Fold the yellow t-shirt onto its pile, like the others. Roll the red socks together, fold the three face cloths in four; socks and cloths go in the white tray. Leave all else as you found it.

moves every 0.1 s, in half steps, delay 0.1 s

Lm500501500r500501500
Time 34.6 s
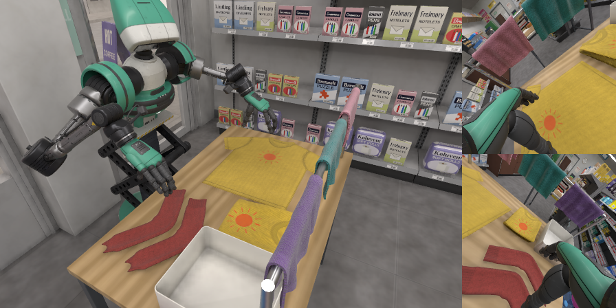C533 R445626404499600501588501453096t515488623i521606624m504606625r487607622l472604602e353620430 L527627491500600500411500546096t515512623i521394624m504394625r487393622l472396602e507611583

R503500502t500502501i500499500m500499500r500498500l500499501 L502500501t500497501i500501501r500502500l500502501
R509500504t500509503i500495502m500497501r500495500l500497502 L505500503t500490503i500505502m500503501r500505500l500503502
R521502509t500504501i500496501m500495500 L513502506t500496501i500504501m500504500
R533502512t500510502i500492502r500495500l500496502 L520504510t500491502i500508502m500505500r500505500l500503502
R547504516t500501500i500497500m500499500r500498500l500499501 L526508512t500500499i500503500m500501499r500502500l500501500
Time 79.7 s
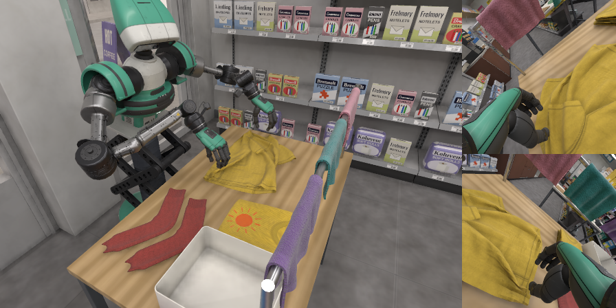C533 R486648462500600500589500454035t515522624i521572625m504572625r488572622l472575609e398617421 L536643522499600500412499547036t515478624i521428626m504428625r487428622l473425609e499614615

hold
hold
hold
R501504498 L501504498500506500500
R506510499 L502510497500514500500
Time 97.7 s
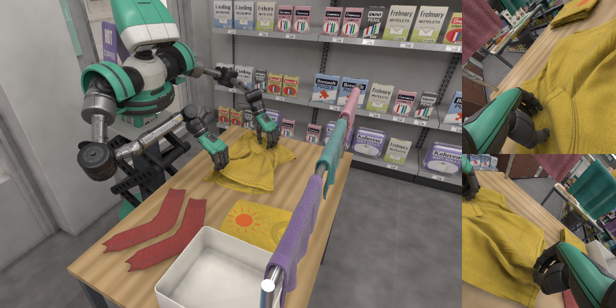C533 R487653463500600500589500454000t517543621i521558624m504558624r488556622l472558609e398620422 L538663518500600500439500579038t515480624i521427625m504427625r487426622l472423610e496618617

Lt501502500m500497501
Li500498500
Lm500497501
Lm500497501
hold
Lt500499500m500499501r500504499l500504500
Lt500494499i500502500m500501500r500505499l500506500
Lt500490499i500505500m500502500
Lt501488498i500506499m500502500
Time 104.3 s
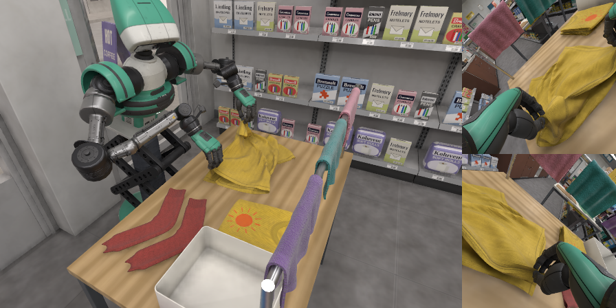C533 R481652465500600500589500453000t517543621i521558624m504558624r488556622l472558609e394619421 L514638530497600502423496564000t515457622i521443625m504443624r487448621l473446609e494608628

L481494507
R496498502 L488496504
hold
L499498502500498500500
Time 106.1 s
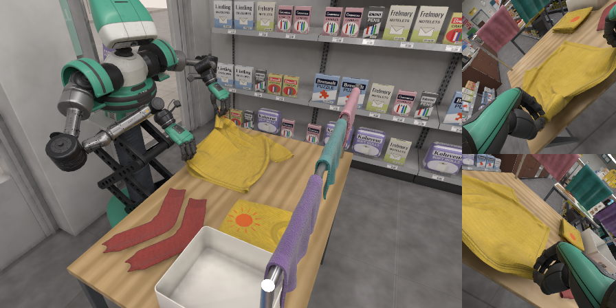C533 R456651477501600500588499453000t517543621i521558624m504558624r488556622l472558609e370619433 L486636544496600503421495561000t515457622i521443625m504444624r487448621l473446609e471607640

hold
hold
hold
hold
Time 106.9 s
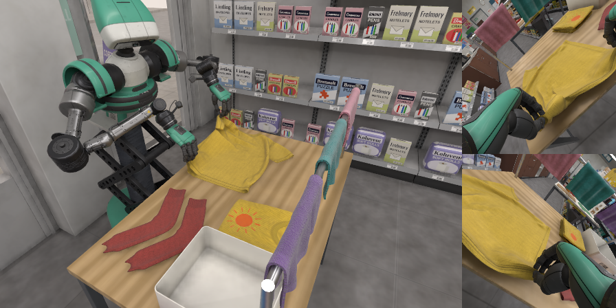C533 R457652477500600500588500453000t517543621i521558624m504558624r488556622l472558609e371619433 L488637543496600503421494561000t515457622i521443625m504444624r487448621l473446609e472607640

R499498497 L501498498
R502498494501500503500 L506498494502500501500
R502496489502500504500 L512498489502500504500
R504494486504500505500 L516496486504500505500
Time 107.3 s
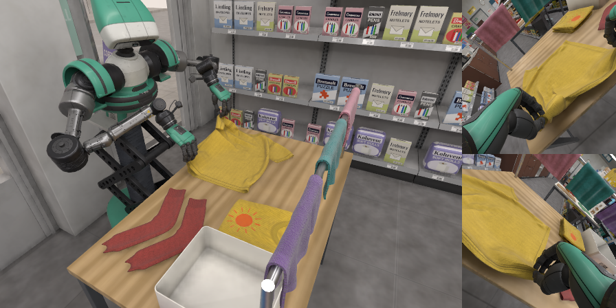C533 R457652476499600500588501453000t517543621i521558624m504558624r488556622l472558609e371618433 L488636542496600504421494561000t515457622i521443625m504444624r487448621l473446609e472607639

R506494483504500505500 L520496484504500505500
R506494483503500507500 L521496482506500506500
R506496483503500507500 L522496481506500506500
R507496485503500507500 L522498484506500506500
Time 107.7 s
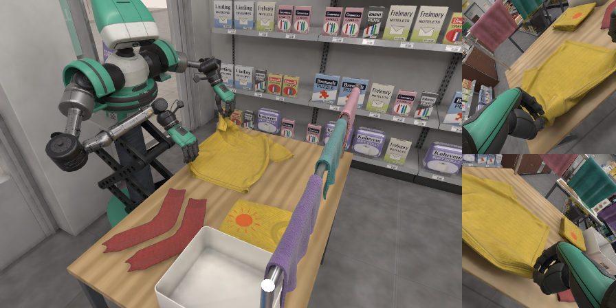C533 R458651473495600502588505453000t517543621i521558624m504558624r488556622l472558609e371617432 L492636539492599507421489561000t515457622i521443625m504444624r487448621l473446609e475609633

R510498488503500507500 L522498484504500505500
R511500490503500507500 L521502485504502505500
R512502489504500505500 L522504484502502504500
R512502489504500505500 L524506485504502505500
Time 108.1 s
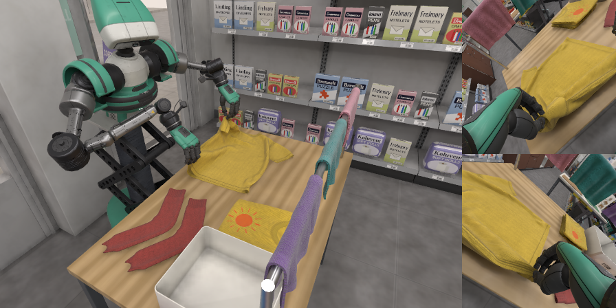C533 R460650470491599505588510454000t517543621i521558624m504558624r488556622l472558609e373617432 L496635536487599510422484561000t515457622i521443625m504444624r487448621l473446609e478610627

R512504489503500507500 L527508484504502505500
R514506490503500507500 L527510484504504505500
R513506491503500507500 L527512484504504505500
R514506490502500504500 L527512484504504505500
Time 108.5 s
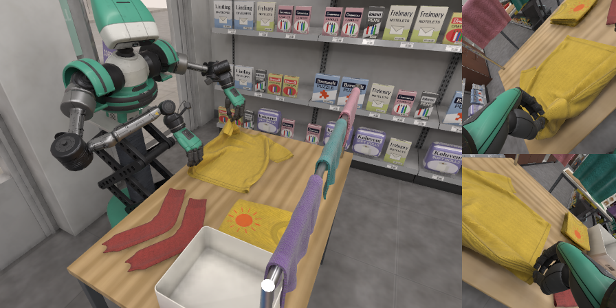C533 R462651468486599507587515454000t517543621i521558624m504558624r488556622l472558609e375617433 L502637533484598513424479562000t515457622i521443625m504444624r487448621l473446609e480611622

R514506490502500504500 L526514486504504505500
R513508491504500505500 L524516485502504504500
R512508493503500507500 L523516486502504504500
R512508493503500507500 L523516486503504502500
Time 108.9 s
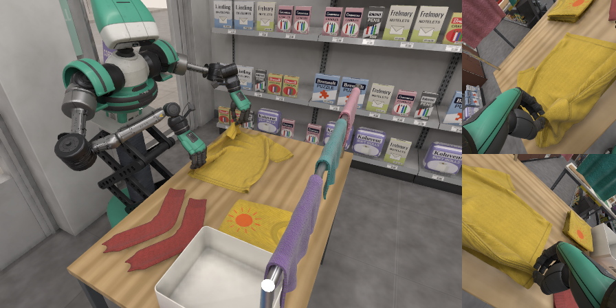C533 R465653466483598509587520455000t517543621i521558624m504558624r488556622l472558609e377618433 L507640530481597516427475563000t515457622i521443625m504444624r487448621l473446609e481612617

R512508493503500507500 L523518486505504503500
R512510493 L522520488504504505500
R513512491502500504500 L522526488504504505500
R512514493503500507500 L522530488504504505500
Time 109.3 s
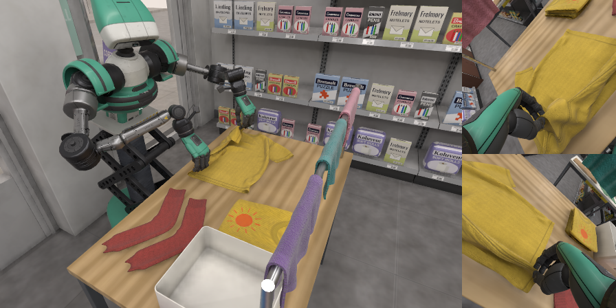C533 R467655465478597511586524455000t517543621i521558624m504558624r488556622l472558609e380618434 L511644527478596520429470564000t515457622i521443625m504444624r487448621l473446609e482613612

R512516493505500508500 L520534487505504503500
R512516493503500507500 L520536487505504503500
R512516493504500505500 L519536489503504502500
R510516495502500504500 L518532490502504504500
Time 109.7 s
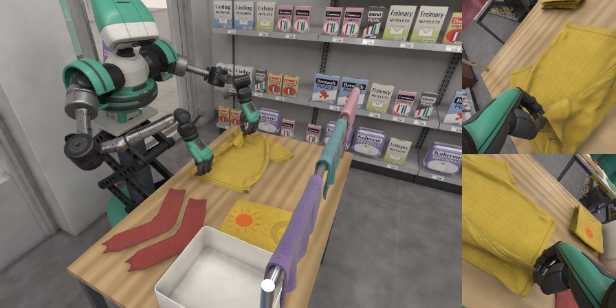C533 R469658464474596514585529456000t517543621i521558624m504558624r488556622l472558609e383619436 L516651525476594524432466565000t515457622i521444625m504444624r487448621l473446609e483615607

R508514495502500504500 L515528491
R508512495501500506500 L514526493503502502500
R505508496 L509520494
R504506498 L507512497502502501500
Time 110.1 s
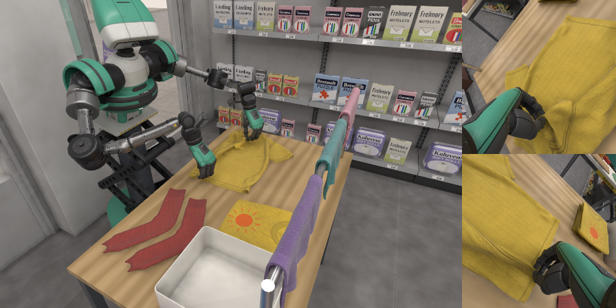C533 R471661463471594515584533456000t517543621i521558624m504558624r488556622l472558609e385620437 L519657523474593526435463566000t515457622i521444625m504444624r487448621l473446609e483616603

L503504499
hold
hold
hold
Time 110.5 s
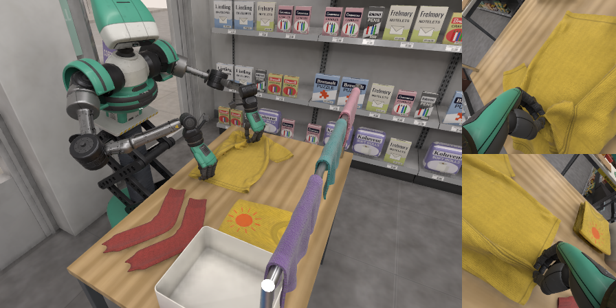C533 R472662462470594515583534456000t517543621i521558624m504558624r488556622l472558609e386620437 L520658522474593527435462566000t515457622i521444625m504444624r487448621l473446609e483616602

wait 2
R499500502502500501500
Lt500497500i499503499m500501500r500499500l500499500
Lt500504501i500499500m500498501r500495501l500495500
R500498500t499500501i500500501 Lt500508502i500497500m500496501r500492500l500493500
Rt499499501 Lt500509501i500496500l500493500
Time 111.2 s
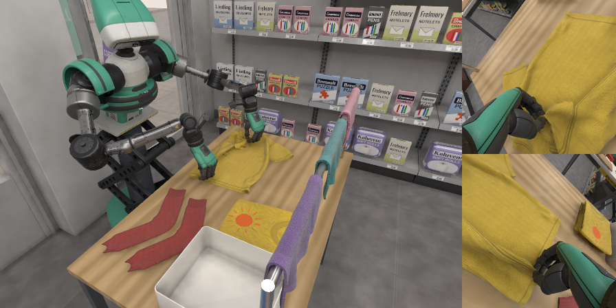C533 R472662463470594516583534456000t517543621i521558624m504558624r488556622l472558609e386620437 L520658522474593527435462566000t515458623i521443625m504443625r487446621l473444609e483616602

Rt499498501m500500501 Lt500507501
Rr500499500l500499500 Lm500498500r500498500l500497500
Rt500496501i500501500m500501501r500501500l500501500 Lt500504500i500497500m500497500r500496500l500496500
Rt500493501i500503500m500503500r500505500l500504500 Lt500503500
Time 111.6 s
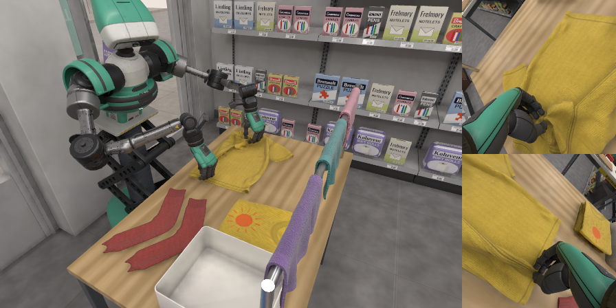C533 R472662463470594516583534456001t516541622i521558625m504558625r488556622l472558609e386620437 L520658522474593527435462566012t515467624i521439625m504440625r487440621l473437609e483616602

Rt499490502i500505501m500505501r500508500l500507500
Rl500507500
hold
Rt500497500i500501500m500501500r500502500 Lt500503500i500497500m500497500r500498500l500498500
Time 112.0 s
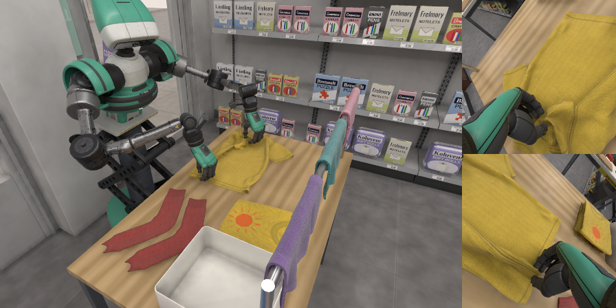C533 R472662463470594516583534457014t515533624i521562625m504562625r488562622l472564609e386620437 L520658522474593527435462566018t515470624i521437625m504437625r487436621l473434609e483616602

Rt500496500i500503500m500504500r500504500l500503500 Lr500497500l500497500
Ri500503500 Lm500497500
hold
hold
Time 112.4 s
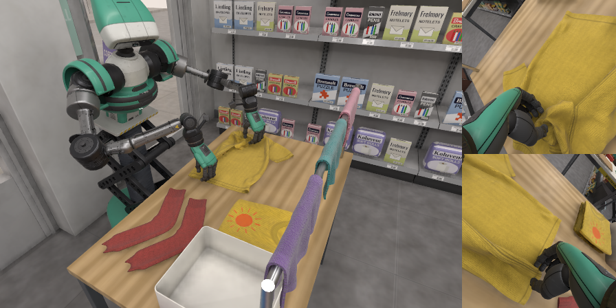C533 R472662463470594516583534457022t515528624i521565626m504566626r488566622l472568609e386620437 L520658522474593527435462566023t515472624i521434625m504434625r487434621l473432609e483616602

hold
Rt500498500i500502500m500501500r500501500l500502500 Lt500503500i500497500m500498500r500498500l500497500
R498498499t500497500i500503500m500503500r500503500l500503500 L500498500m500497500r500497500
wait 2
R500498500t501498500i500501500l501501500 Lt500502500i500498500m500499500r500499500l500498500
